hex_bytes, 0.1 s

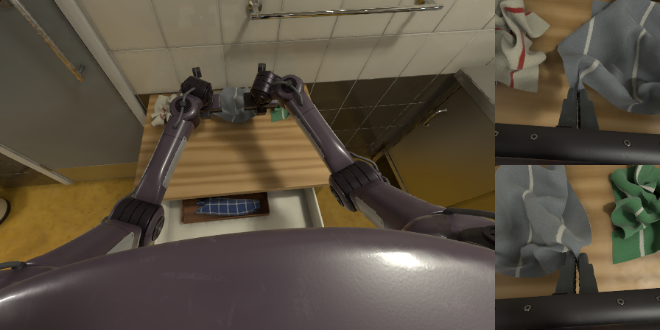R 38 586 555, -5 89 45, 99 0 10, 4. L -146 585 536, -5 89 45, 99 0 10, 2. Base. Camera 785, 0 88 47, 100 0 0

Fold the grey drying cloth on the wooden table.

7F281279C7FC823800F717F17E67A0808829806F91800800800
